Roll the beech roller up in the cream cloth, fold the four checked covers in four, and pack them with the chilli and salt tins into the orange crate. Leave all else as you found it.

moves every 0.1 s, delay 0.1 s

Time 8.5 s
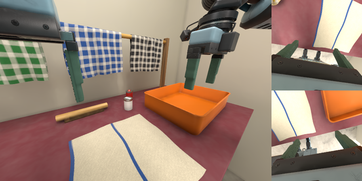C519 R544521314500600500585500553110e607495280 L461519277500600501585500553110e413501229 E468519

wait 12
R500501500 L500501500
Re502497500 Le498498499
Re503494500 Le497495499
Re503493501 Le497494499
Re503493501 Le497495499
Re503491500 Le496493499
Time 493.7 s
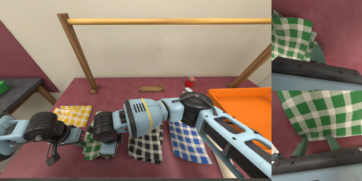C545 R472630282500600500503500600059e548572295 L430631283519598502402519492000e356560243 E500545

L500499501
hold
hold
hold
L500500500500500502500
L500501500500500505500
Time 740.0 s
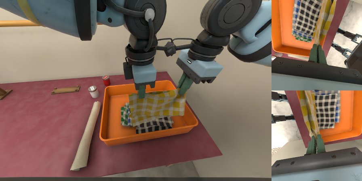C545 R538562308494600499486500599006e609531281 L501562302506600500515499401003e428491277 E500545

hold
hold
hold
hold
hold
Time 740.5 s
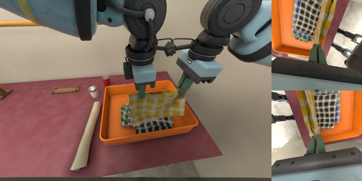C545 R538562308494600499486500599006e609531281 L501562302506600500515499401003e428491277 E500545

hold
hold
R500510500 L500510500
R500521500 L500521500e505501502
R500531501 L500532501e509502502
R499535503 L500536503e511504504
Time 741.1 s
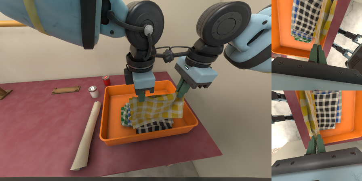C545 R538568308494600499486500599006e610533281 L501568303506600500515499401003e429492278 E500545

R499536504 L500537503e511507506
R499532504500499500500 L500533504e510507507
R499530505499499500500 L500530505498500499500e508511510
R498526507497500500500 L499525507497500499500e504514512
R498523509496500500500 L499523509496500499500e501519514
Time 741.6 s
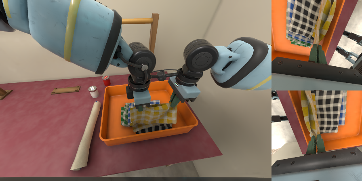C545 R537588311495600496485503599006e610543283 L501587306506600498515497401003e434497283 E500545

R498520511495500499500 L498521510495500499500
R498519512495500499500 L498519511495500499500
R498518512495500499500 L498517512495500499500
R498517512495500499500 L498517513495500500500
R498517513495500499500 L499517513495500499500
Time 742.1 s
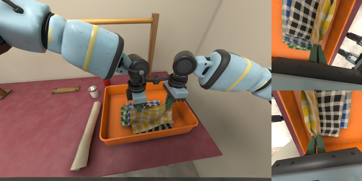C545 R536597316496599487485512598006e606547286 L500596311508599489515488402003e434506289 E500545

R498516514496500500500 L499517512495500499500
R498516513496500500500 L498516513496500499500
R498515513496500499500 L498515513496500499500
R498515513496500499500 L498515513495500499500
R497515513496500499500 L498515513495500500500
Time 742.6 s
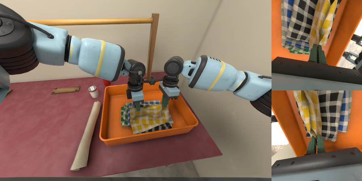C545 R535607324497597478485522597006e598553290 L499606319509597480515478404003e435520295 E500545

R498515513496500499500 L499515512496500500500
R498515513496500499500e486504506 L499515512497500499500
R498514513497500499500 L498514513496500499500
R498512513497500499500 L498513513496500499500
R498512513497500500500 L498512512496500500500
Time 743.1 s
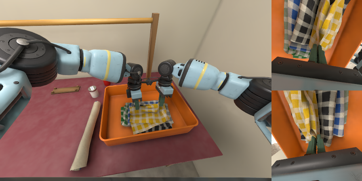C545 R534614331499596470485529595006e590556294 L498614326511595472515471406003e437530298 E500545

R498511513497501500500 L498511512497500500500
R498510513 L499510512
R498509512499500499500 L498509513499500500500
R498508513 L498509513499500500500
R498507513499500500500 L498508512498500499500
